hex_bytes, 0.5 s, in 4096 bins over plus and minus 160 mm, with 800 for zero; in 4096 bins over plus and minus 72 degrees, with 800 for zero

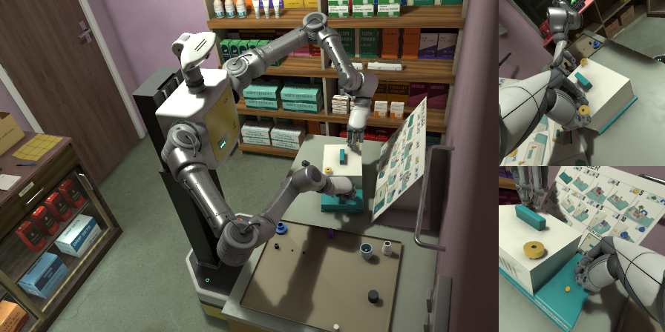R 148 1109 1057, 7 95 29, 99 -9 6, 0, tips 18 46 133, 26 60 136, 6 56 132, -11 44 70. L 232 1040 1266, 0 100 0, 41 0 91, 20, tips 15 -32 134, 25 -67 135, 7 -69 136, -11 -43 71. Base. Camera 1168, -12 65 75, 98 18 0

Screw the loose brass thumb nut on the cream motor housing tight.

800800800800800800F7E8008008008008008008008008008008008007F57F080D803809E2CFB480977E7D57F38447E97F184C7E28007FF7B6800800800
